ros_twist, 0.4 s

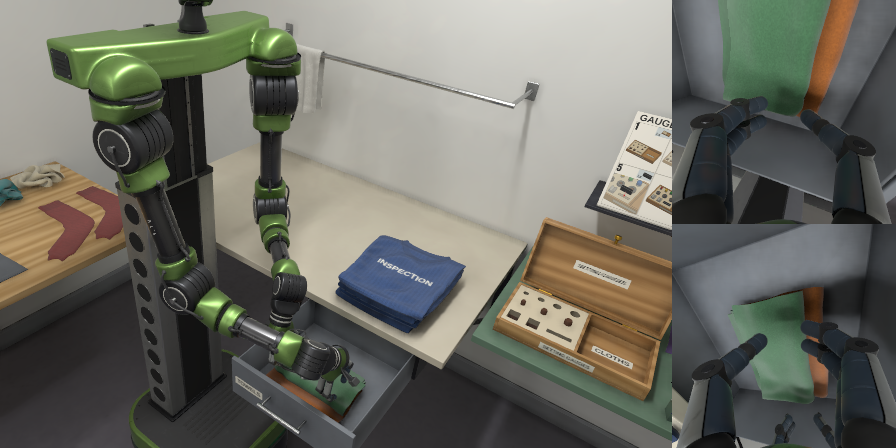R 513 -1 748, 1 24 -97, -11 -96 -24, 37, tips 0 -27 146, 12 26 147, -12 26 146. L 332 -1 748, 0 24 -97, 10 -97 -23, 36, tips 0 27 146, 12 -26 147, -12 -27 147. Base. Camera 968 -819 1854, -45 72 -53, 82 57 8

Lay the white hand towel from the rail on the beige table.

right_twist: {linear: {x: 0.001, y: 0.002, z: 0.002}, angular: {x: -0.01, y: 0.00, z: 0.00}}
right_gripper: {position: 0.037}
right_thumb: {thumb_x: 0.000, thumb_y: 0.000, thumb_z: 0.000}
right_index: {index_x: 0.000, index_y: 0.000, index_z: 0.000}
right_middle: {middle_x: 0.000, middle_y: 0.000, middle_z: 0.000}
left_twist: {linear: {x: -0.002, y: 0.002, z: 0.003}, angular: {x: -0.01, y: 0.00, z: 0.02}}
left_gripper: {position: 0.036}
left_thumb: {thumb_x: 0.000, thumb_y: 0.000, thumb_z: 0.000}
left_index: {index_x: 0.000, index_y: 0.000, index_z: 0.000}
left_middle: {middle_x: 0.000, middle_y: 0.000, middle_z: 0.000}
cmd_vel: {linear: {x: 0.000, y: 0.000}, angular: {z: 0.000}}
